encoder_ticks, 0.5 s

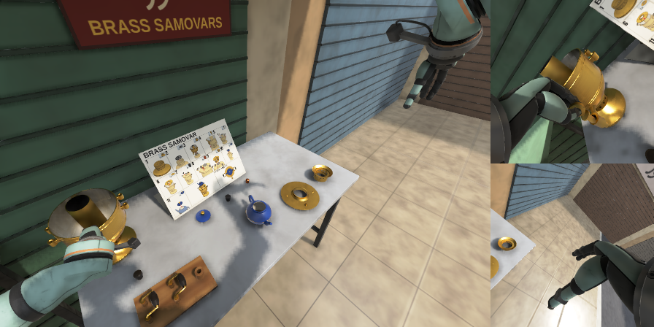R joints 123 83 -97 85 -142 120 -141, 515 -444 535, 1 0 -100, 50 -87 1, 81, tips 13 -10 103, 18 89 104, 3 90 105. L joints 20 56 -34 122 38 -116 125, 450 351 173, 22 22 -95, -73 -61 -31, 0, tips 12 -34 103, 20 -44 106, 5 -45 106. Torso joints 273. Base. Camera 123 -15 694, 78 -8 -62, -10 -99 0
3448,2993,943,3017,429,3413,442,81,13,-10,103,18,89,104,3,90,105,2279,2690,1665,3441,2482,729,3468,0,12,-34,103,20,-44,106,5,-45,106,273,0,0,2048

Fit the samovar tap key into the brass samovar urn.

3449,2989,942,3012,429,3414,440,81,13,-10,103,18,89,104,3,90,105,2281,2696,1672,3435,2496,738,3457,0,13,-38,102,18,-39,104,5,-41,103,273,0,0,2048
